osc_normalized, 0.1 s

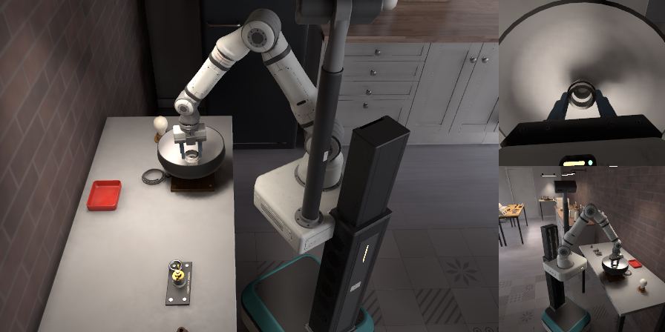R 398 312 117, 0 0 -100, -40 -92 0, 49. Base. Camera -765 840 1191, 62 -42 -67, -54 -84 2

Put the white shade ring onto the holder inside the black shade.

[0.001, -0.003, -0.012, 0.000, 0.000, 0.000, 0.27, 0.000, 0.000, 0.000]
